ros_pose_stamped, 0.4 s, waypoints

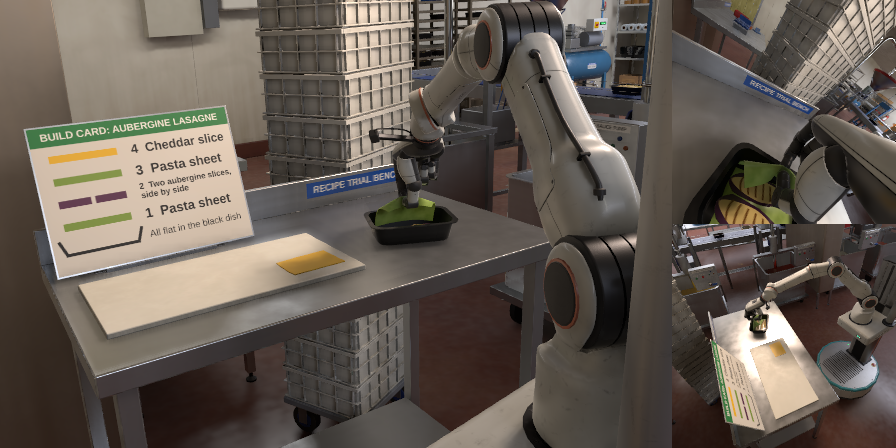R 761 -413 960, 8 -6 -100, 81 -57 10, 0, tips 24 53 154, 27 76 156, 9 63 89, -15 60 80, -31 60 72. Camera -247 625 1387, 74 -60 -31, -64 -76 -5
pose: {position: {x: 0.7614, y: -0.4132, z: 0.9598}, orientation: {x: 0.886, y: 0.460, z: 0.023, w: 0.044}}
gripper: {position: 0.0000}
thumb: {thumb_x: 0.0244, thumb_y: 0.0530, thumb_z: 0.1538}
index: {index_x: 0.0270, index_y: 0.0760, index_z: 0.1556}
middle: {middle_x: 0.0089, middle_y: 0.0635, middle_z: 0.0890}
ring: {ring_x: -0.0146, ring_y: 0.0605, ring_z: 0.0796}
little: {little_x: -0.0313, little_y: 0.0596, little_z: 0.0723}

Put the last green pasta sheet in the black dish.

pose: {position: {x: 0.7440, y: -0.4025, z: 0.9447}, orientation: {x: 0.887, y: 0.461, z: 0.001, w: 0.002}}
thumb: {thumb_x: 0.0254, thumb_y: 0.0566, thumb_z: 0.1521}
index: {index_x: 0.0274, index_y: 0.0734, index_z: 0.1536}
middle: {middle_x: 0.0089, middle_y: 0.0636, middle_z: 0.0890}
ring: {ring_x: -0.0148, ring_y: 0.0603, ring_z: 0.0798}
little: {little_x: -0.0305, little_y: 0.0589, little_z: 0.0722}
